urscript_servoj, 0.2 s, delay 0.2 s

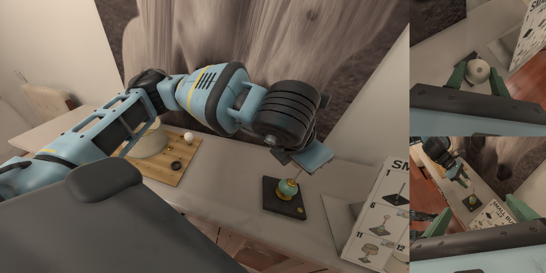R joints 99 59 -18 107 -63 94 -27, 406 -276 467, 36 75 -56, 93 -22 31, 110. L joints 116 24 -81 120 -116 80 65, 467 -15 241, 55 -34 -76, -53 -85 0, 47. Torso joints 460. Base. Head 35 41. Camera 149 49 505, 62 44 -65, 58 -82 0
servoj([1.7206, 1.0338, -0.3208, 1.8660, -1.1039, 1.6493, -0.4643]) # right
rq_move(0) # right
servoj([2.0164, 0.4233, -1.4069, 2.0909, -2.0259, 1.3955, 1.1416]) # left
rq_move(146) # left
set_torso([0.460])
set_base([0.000, 0.000, 0.0000])
set_head([0.6180, 0.7114])

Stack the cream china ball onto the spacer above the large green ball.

servoj([2.0036, 0.3683, -1.4157, 1.9677, -2.0387, 1.3614, 1.0792]) # left
rq_move(169) # left
